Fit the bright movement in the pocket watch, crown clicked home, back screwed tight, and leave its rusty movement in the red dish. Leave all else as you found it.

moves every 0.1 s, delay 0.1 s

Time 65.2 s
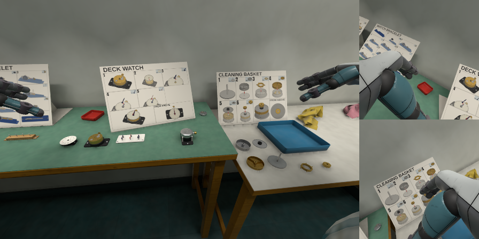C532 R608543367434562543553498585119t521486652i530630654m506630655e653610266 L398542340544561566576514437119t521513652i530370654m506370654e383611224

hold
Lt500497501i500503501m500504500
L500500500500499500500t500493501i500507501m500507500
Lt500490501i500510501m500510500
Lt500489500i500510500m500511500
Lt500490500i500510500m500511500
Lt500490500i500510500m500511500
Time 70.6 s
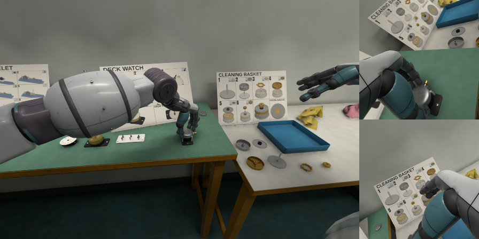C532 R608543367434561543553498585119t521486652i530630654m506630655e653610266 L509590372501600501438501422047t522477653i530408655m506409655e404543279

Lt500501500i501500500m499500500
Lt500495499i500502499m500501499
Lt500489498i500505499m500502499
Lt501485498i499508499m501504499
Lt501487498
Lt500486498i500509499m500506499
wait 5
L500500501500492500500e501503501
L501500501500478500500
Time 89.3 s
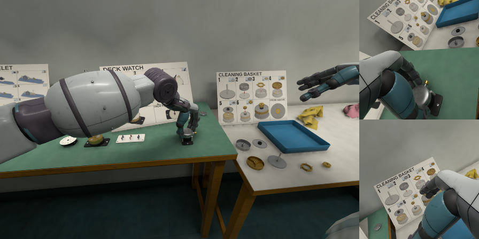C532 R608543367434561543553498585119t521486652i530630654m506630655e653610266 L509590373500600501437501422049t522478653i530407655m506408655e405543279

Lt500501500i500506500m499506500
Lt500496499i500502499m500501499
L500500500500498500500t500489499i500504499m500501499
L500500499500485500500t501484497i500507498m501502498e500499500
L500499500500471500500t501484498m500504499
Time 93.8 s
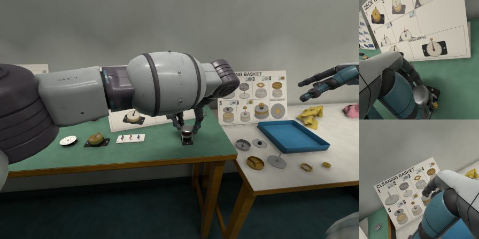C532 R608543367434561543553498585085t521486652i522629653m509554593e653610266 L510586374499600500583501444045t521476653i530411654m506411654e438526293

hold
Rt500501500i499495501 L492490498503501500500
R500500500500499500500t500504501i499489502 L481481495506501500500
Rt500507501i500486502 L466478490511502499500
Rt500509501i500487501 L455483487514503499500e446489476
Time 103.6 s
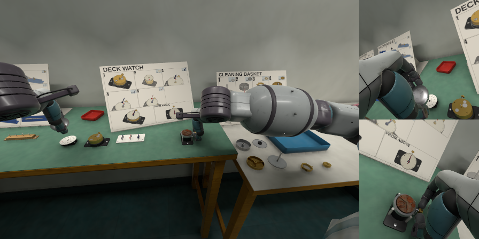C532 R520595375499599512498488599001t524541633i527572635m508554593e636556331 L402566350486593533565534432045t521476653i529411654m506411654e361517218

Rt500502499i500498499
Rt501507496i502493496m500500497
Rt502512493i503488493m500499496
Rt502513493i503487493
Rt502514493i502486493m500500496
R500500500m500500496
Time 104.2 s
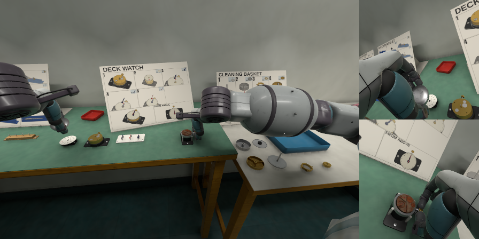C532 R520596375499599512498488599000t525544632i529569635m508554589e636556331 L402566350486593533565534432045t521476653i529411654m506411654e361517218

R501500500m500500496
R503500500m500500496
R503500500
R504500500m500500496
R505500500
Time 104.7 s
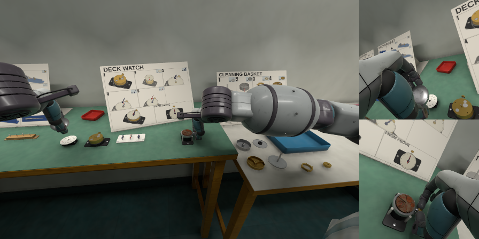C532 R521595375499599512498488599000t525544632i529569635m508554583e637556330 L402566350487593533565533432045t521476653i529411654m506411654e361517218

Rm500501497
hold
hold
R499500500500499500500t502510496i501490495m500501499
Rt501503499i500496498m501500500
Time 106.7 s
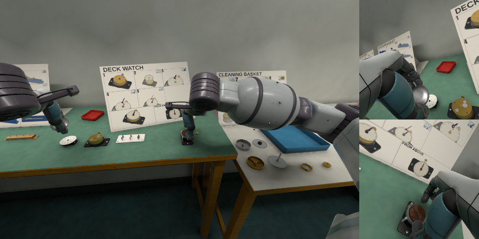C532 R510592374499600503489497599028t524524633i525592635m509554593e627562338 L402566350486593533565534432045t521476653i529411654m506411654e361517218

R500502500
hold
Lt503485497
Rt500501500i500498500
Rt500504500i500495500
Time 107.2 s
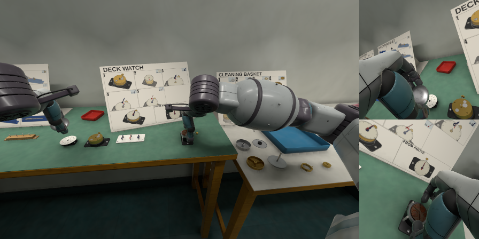C532 R510593374500600503489497599028t524525633i525592635m509554593e627562338 L402566350486593533565534432044t522476653i529411654m506411654e361517218

Rt500504500
Rt500505500i500495500
Ri501495500
Rt500503500i501495500
Rt500502500i500501500
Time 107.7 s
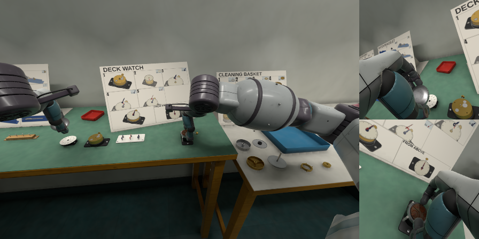C532 R510592374500600503489497599019t524530634i526585635m509554593e627562338 L402566350486593533565534432044t523476653i529411654m506411654e361517218

Rt500501499i500497499m500500499 Lt500485497
Rm500500497
R500499500t500502499i500495499
R500497500t500503499i501495499m500500496
R500495500t500504499i501494499m500500497
R500493500t500505498i501493498m500500497
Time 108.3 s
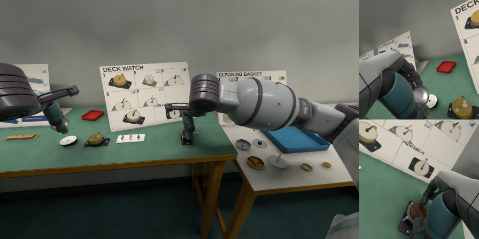C532 R510591374500600503489497599019t524530633i525585636m509554588e627562338 L402566350486593533565534432044t522476653i529411654m506411654e361517218

R500490500t500506498m500500497
R500488500m500500496
R500485500m500500496
R500484500m500500496
R500489500m500500496
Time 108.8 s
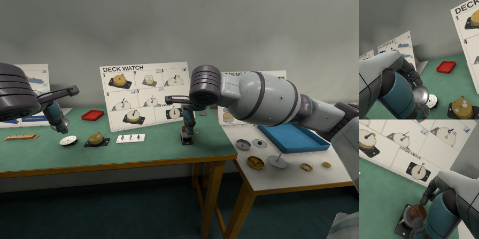C532 R510585374499600503489497599019t524530634i525585636m509554582e625561339 L402566350486593533565534432044t522476653i529411654m506411654e361517218

R500496500
Rm500501498
hold
R498499500 L498500500
R487498500501500501500 L487500499500501501500
R473496500502500502500 L475500497500502502500
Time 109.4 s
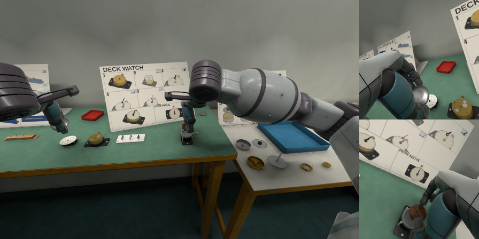C532 R509583374499600503489497599019t524530634i525585636m509555579e623562340 L401566350486593533565534432044t522476653i529411654m506411654e360518217

R459495500503499503500e463516520 L463500495500502503500e493502476
R452493500504499504500e455515522 L455501495499502503500e492502474
R448493499504499504500e450515522 L452500494499503504500e492504472
R447493500505499504500i501492497 L451500494499503504500e492504471
R446492500505499505500 L450499494500503504500e493506473
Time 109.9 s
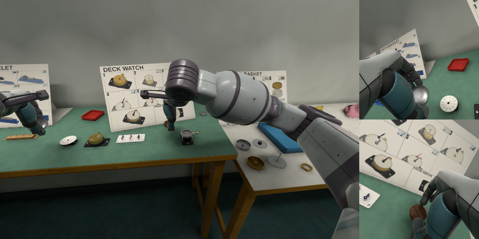C532 R486580374493599509488491599019t524530634i525585636m509555579e598570351 L380566347482593532559536428044t522476653i529411654m506411654e356519203

R446493500505499505500 L449500494500503504500e494507475
R445492500505499505500t501508497i502491496 L450501494499503504500e495505477
R445493499504499505500t501509497i502490496 L453500494499503504500e497502482
R446492500505499505500t501510496i502488495 L459500495500502503500t500485498m501505499
R447494499505499505500t501512496i502487495 L466500495500502503500
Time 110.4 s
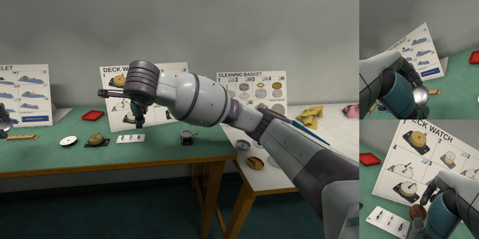C532 R456576374484598516488482598019t524530634i526585636m509555579e570574357 L353566344477592531553539424044t522476653i529411654m506411654e354522193

R446493500505499505500t501513495i502486494 L474500497500502503500
R446493500505499505500e455500502 L481499498
R446493503505498505500e458497501 L489499499
R447494506505498505500e460497499
R448496513504497505500e464498497
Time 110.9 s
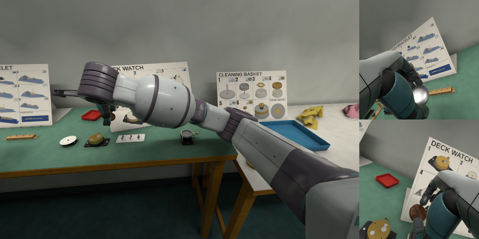C532 R427572375477594523487473596019t524530634i525585636m509555579e545573358 L343566343475592532550540423045t521476653i529411654m507411655e354523190

R451497520504496504500e469496497
R456501530501496500500e471494497
R461504539498496497500e471491497
R466507546493496494500e469487496
R471509549490496491500e466482495
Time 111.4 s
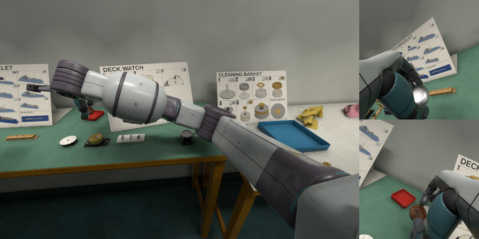C532 R402572389477595522481474595019t525530634i525585636m509555579e527568356 L343566343475591532550540423045t521476653i529411654m507411655e354523190

R476510549488497490500e462477493
R479510547488498490500
R483509542489498490500
R485508537490498491500
R488507531492499493500
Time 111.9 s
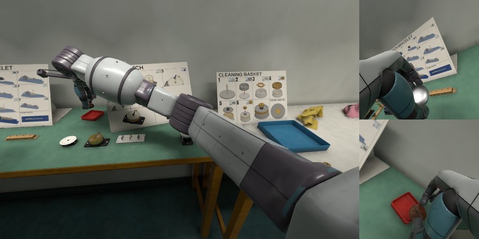C532 R391578411496600498473501596019t524530634i525585636m509555579e503555348 L343566343475591532550540423045t521476653i529411654m507411655e354523190

R491505525494499495500
R495504515497499497500
R499501507
Rm500501499
Rt500509497i501490496 Lt502485498m500505499
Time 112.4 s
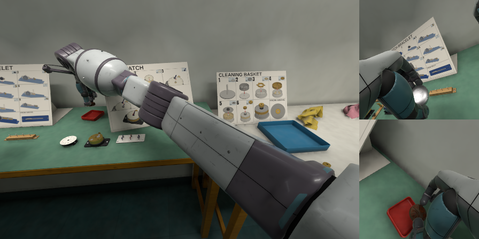C532 R387580419504599490472511595019t525530634i525585636m509555579e491547342 L343566343475591532550540423045t521476653i529411654m507411655e354523190

Rt500506498i501493498 L500500500
hold
hold
R499499500i501493497 L499500499
hold
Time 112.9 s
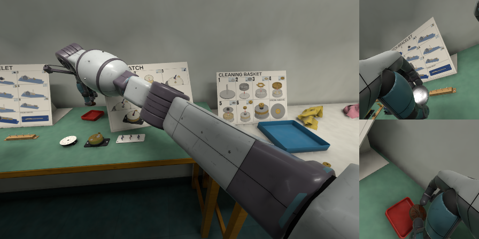C532 R388580420503599490472510595020t524530634i525584636m509556578e491547342 L343566343475591532550540423045t521476653i529411654m507411655e354523190

hold
hold
R497512499
R493523498
R493527498i501492497
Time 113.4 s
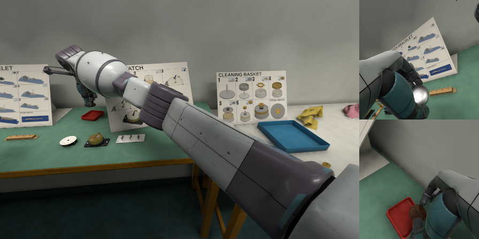C532 R386584419503599490472510595020t524530634i525584636m509556578e490549341 L342566343475591532550540423045t521476653i529411654m507411655e353523190

R495523499i501493497
R497518499
R499513499
R500512499
R500511500
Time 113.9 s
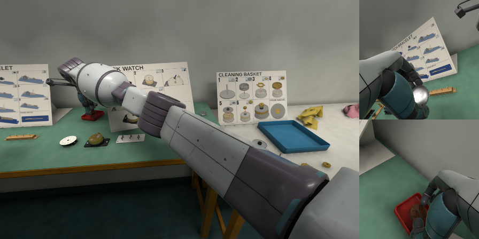C532 R384594419503599490472510595020t524530634i525584636m509556578e489554341 L342566343475591532550540423045t521476653i529411654m507411655e354523190

R500507500
hold
hold
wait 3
R501500501
hold
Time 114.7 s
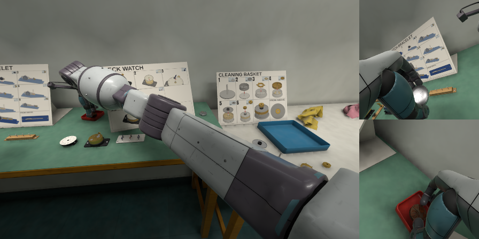C532 R385596419503599490472510595020t524530634i525584636m509556578e489555341 L342566343475591532550540423045t521476653i529411654m507411655e354523190

hold
hold
Rt500503499i501496499
Rt499500500i500499500
Rt500499500i500501500
hold
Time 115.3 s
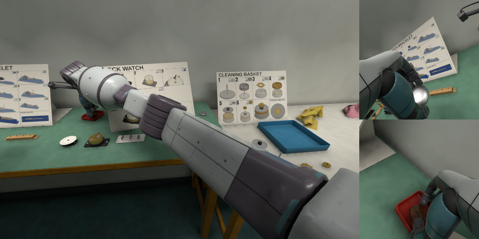C532 R385596419503599490472510595020t524530634i525584636m509556578e490555341 L342566343475591532550540423045t521476653i529411654m507411655e354523190

Rt501498500i500502500m500500501
Rt500496500i499505500m500499506
Ri499505499m500498509
Rt500498499m500498509
Rm500499508 Lt503485498
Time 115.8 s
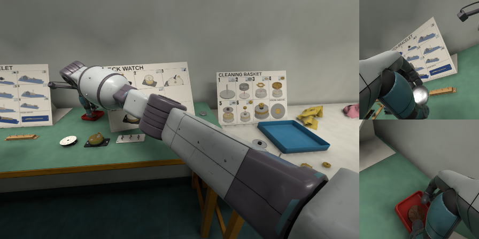C532 R385596419503599490472510595026t524526634i525590635m509554587e490555341 L342566343475591532550540423045t521476653i529411654m507411655e354523190

hold
R500494500m500500504
R500484500e500487502
R502477495501500501500e509491507
R507476487502501503500
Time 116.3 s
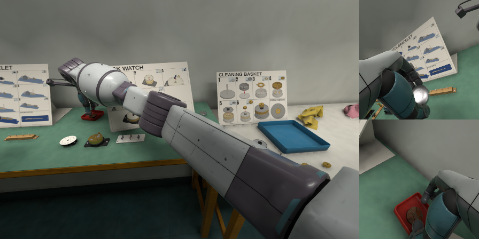C532 R385590418503600491472509596026t524526633i525590635m509554593e491552342 L343566343475591532550540423045t523476653i529411654m507411655e354523190

R514482479504501504500
R519486472506501505500
R521488466507501506500 Lt500485497i500509498
R524487459507501507500e548522517
R527486453508501508500e548518515
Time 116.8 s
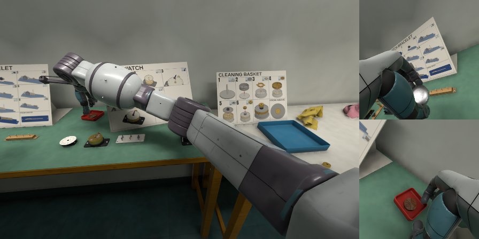C532 R394581403492600504474494596026t524526633i525591635m509554593e514564352 L342566343475591532550540423045t522476653i530411654m507411655e354523190

R529485450509502509500e544518511
R529485451508502509500e538516507
R533487455508502508500e536513505
R538487461507502506500e537510505
R546490472506501504500e541507505
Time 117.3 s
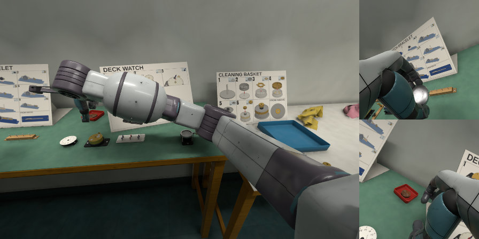C532 R411573380476595522480473594026t524526633i525590635m509554593e537572357 L342566343475591532550540423045t522476653i530411654m507411655e354523190

R551493485504501502500e545504504
R554496498502502499500e547501503
R555498508500502497500e549497502
R555501512500501496500e551496500
R555500514500501496500e552494498
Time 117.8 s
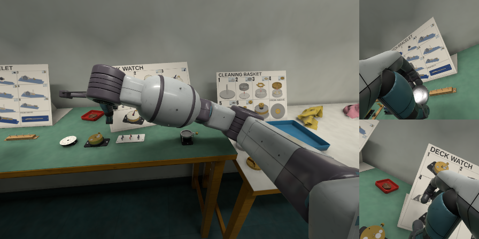C532 R439571379476593528482468593026t524526633i525590635m509554593e563572358 L342566343475591532550540423045t522476653i530411654m507411655e354523190

R555500514500502496500e552493496
R554499514499502497500e552491494
R554499513500502497500
R554500513500501497500
R554500513500501497500
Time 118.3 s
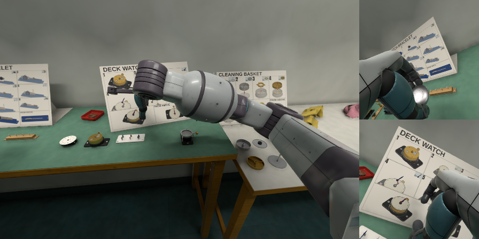C532 R468571386482594529483468593026t524526633i525590635m509554593e591568354 L343566343475591532550540423045t522476653i530411654m507411655e354523190

R554500514500502496500e553485483
R553500513500502497500e552482480
R553500513500502497500e553483477
R554500513500501497500e551481474
R554500514500501497500e551478471
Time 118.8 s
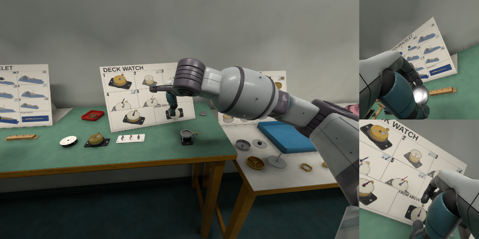C532 R497571394488595530484469594026t524526633i525590635m509554593e620560343 L342566343475591532550540423045t522476653i530411654m507411655e354523190

R553501515500502497500e547477470
R552502517499502497500
R548506524496502497500
R544510531494502497500
R538517538491502497500
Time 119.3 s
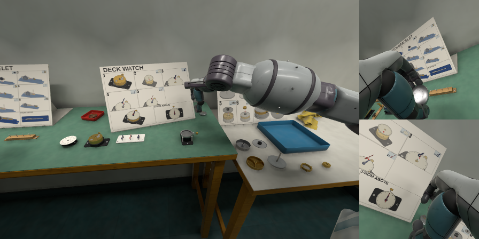C532 R524574405494596526485474595026t524526633i525590635m509554593e639549329 L342566343475591532550540423045t522476653i530411654m507411655e353523190

R531519542489502498500
R525520542488503498500
R520518539489503498500
R515515531492502498500
R511511523494501498500
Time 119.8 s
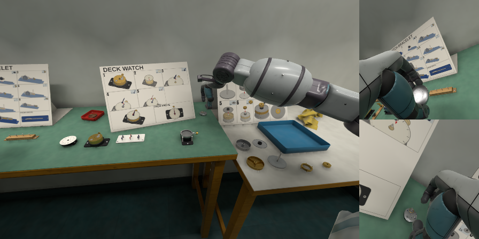C532 R537584425499600506488494599026t524526633i525590635m509554593e636552332 L342566343475591532550540423045t522476653i530411654m507411655e354523190

R506506513e493501506
hold
hold
R500500499
R500502500t500499500i500501500
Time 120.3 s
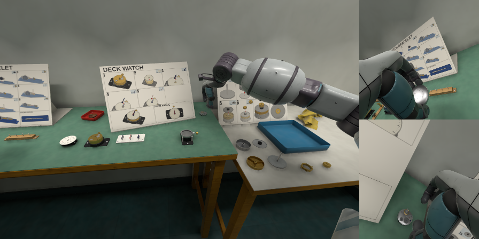C532 R538585428500600503489497599026t524526633i525590635m509554593e634552333 L343566343475591532550540423045t522476653i530411654m507411655e354523190

R496512500
R492524500t500499500i500501500
R491527501i500501500 Lt499485497m500505498
R493523501
R497517500
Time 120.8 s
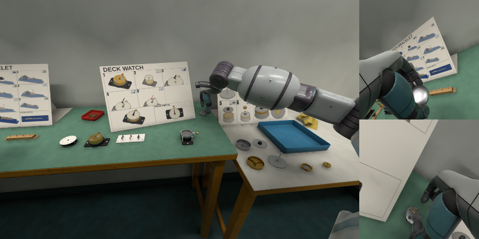C532 R535595428500600503489497599028t524525633i525592635m509554593e633555334 L343566343475591532550540423045t521476653i530411654m506411654e354523190

R500512499
R501506499
hold
Lt502485498i499509499m500506499
hold
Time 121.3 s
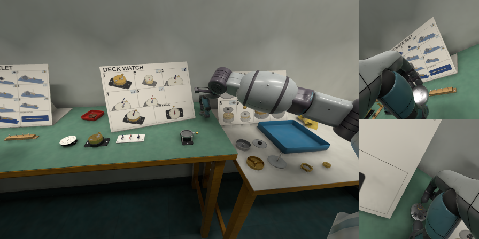C532 R535598428500600503489497599028t524525633i525592635m509554593e633556334 L343566343475591532550540423045t520476653i530411654m506411654e354523190

Rt500501500i500499500
Rt500505500i501495500
hold
Rt500504500i501495500
Rt500503500i500495500
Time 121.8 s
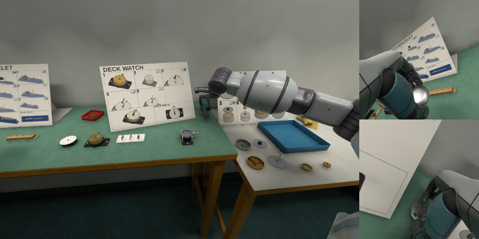C532 R535598428500600503489497599021t524529633i526587635m509554593e633556334 L343566343475591532550540423045t521476653i529411655m506411655e354523190

Ri500495500
Rt500502500i500501500
Rt500501499i501496498m500500499
Rt500506498i501492497m500500496
Rt501510496i502487495
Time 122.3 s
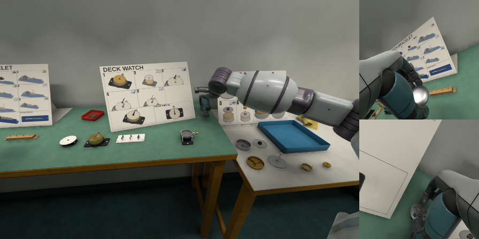C532 R535598428500600503489497599019t524530633i526585635m509554592e633556334 L343566343475591532550540423045t521476653i529411655m506411655e354523190

Rm500500496
R500499500t501512496i502486495m500500496
R500497500m500500496
R500495500m500500496
R500493500m500500496
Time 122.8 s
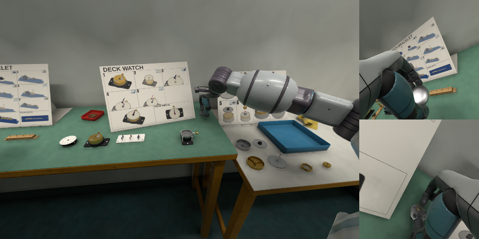C532 R535597428500600503489497599019t524530634i525585636m509554585e633555334 L343566343475591532550540423045t521476653i529411655m506411655e354523190

R500491500
R500488500t501513495m500500496
R499485500
R499483500
R500488501m500502498
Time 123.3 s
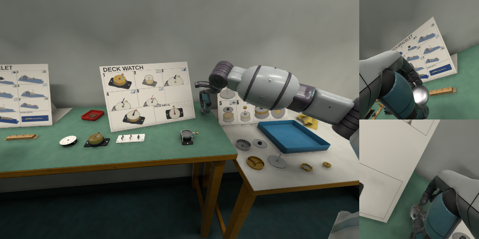C532 R535591428500600503489497599019t524530634i525585636m509554580e633555334 L343566343475591532550540423045t521476653i529411655m506411655e354523190

hold
Lt503485497
hold
R500500499
R500496494501496500500
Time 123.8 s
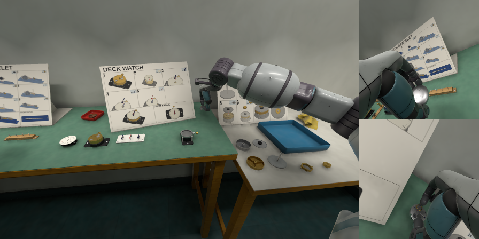C532 R535589428500600503489497599020t524530634i525585636m509556578e632555334 L343566343475591532550540423044t523476653i529410655m506411655e354523190

R501492489503491500500
R502488484505487500500
R501486481506485500500
R501484480507483500500 Lt500485498
R501485480507482499500
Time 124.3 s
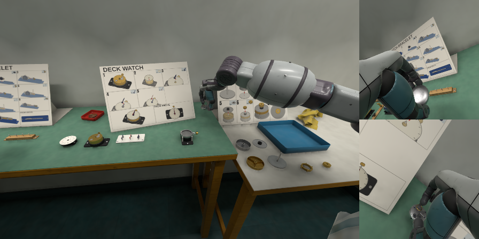C532 R535583420499599513466488593020t524530634i525585636m509556578e642548327 L342566343475591532550540423044t523476653i529410655m506411655e354523190

R501485480506482499500
R500486480505482499500
R498487480505482498500
R497489480505482497500
R495491481503481497500
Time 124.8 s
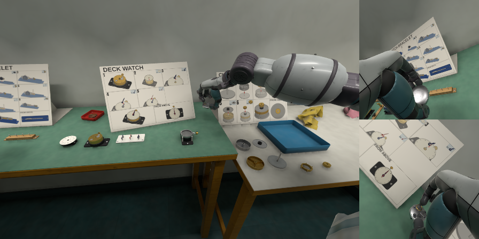C532 R535576410498597524437480575020t524530634i525585636m509556578e650540317 L342566343475591532550540423045t522476653i529411655m506411655e354523190

R493493482502481497500
R492494484502481497500
R491496484502481497500
R489497483501481496500
R488498484500482496500
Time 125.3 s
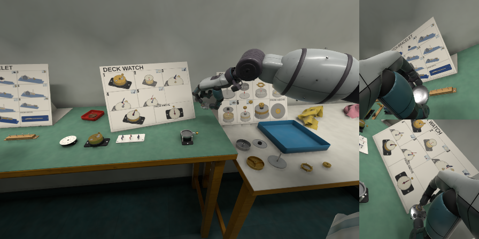C532 R531573401496596528414483548020t524530634i525585636m509556578e652537315 L342566343475591532550540423045t522476653i529411655m506411655e354523190

R487499485499481496500
R487501485499481496500
R487501485499481496500
R487501485498481495500 Lt499485497
R487502486497482495500
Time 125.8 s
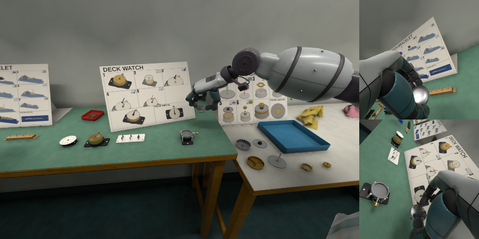C532 R524573393495597525402490516020t524530634i525585636m509556578e648542320 L343566343475591532550540423045t522476653i529411655m506411655e354523190

R487503486497482496500
R487503486497481496500e485511517
R487504486496481496500e483510518
R487504487495482496500e479514520
R488506487494482495500e477515521
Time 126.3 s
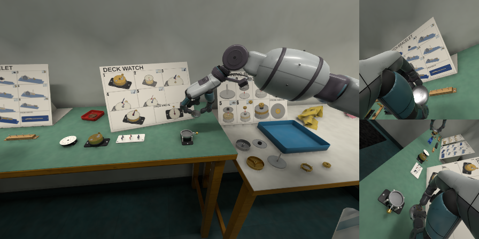C532 R517575385494598519402498482020t524530634i525585636m509556578e640548329 L342566343475591532550540423045t520476653i529411655m506411655e354523190

R488508487494482495500
R488508488494482496500
R488509488493482497500
R488509488492483497500 Lt502485498i500509498
R489510489493484497500
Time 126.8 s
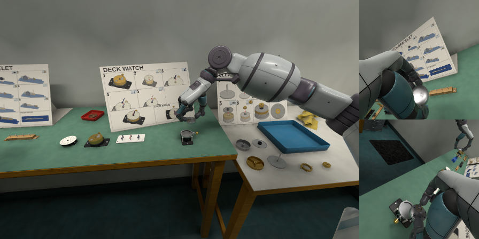C532 R511580378496600506413500451020t524530634i525585636m509556578e627556338 L342566343475591532550540423045t520476653i529411655m506411655e354523190

R491512490494485498500
R494516493496490498500
R496518496497495499500
R498516498
R500511499
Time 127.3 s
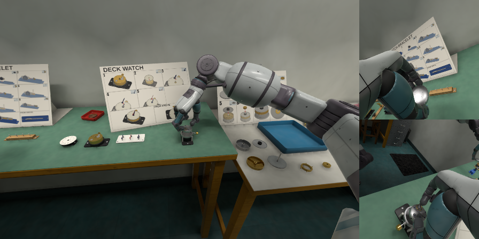C532 R508588374498600499422498438020t524530634i525585636m509556578e621561342 L342566343475591532550540423045t521476653i529411655m506411655e354523190

R500506500500500499500
R500502500
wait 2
R500500500
hold
R499501500
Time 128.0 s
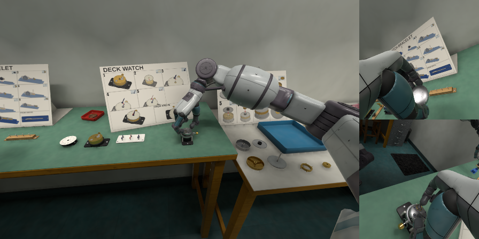C532 R508590374499600499422498438020t524530634i525585636m509556578e621561342 L342566343475591532550540423045t521476653i529411655m506411655e354523190

R499502500
R500503500
R500503500
R500503500
R500503499
